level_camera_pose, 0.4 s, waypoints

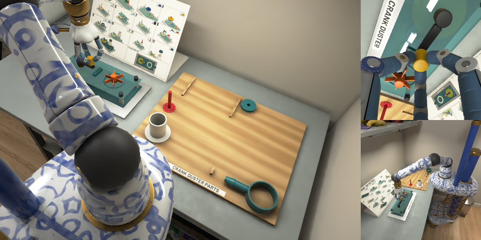R -278 665 776, 1 100 0, 46 0 89, 18, tips 0 -17 146, 14 8 146, -15 8 146. Base. Camera 785, 6 79 61, 100 -7 0
R430666444501600500546500589018t500500500i500500500m500500500 B500500500

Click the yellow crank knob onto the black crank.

R430667444501600500546500589003t500504498i495496497m505498497
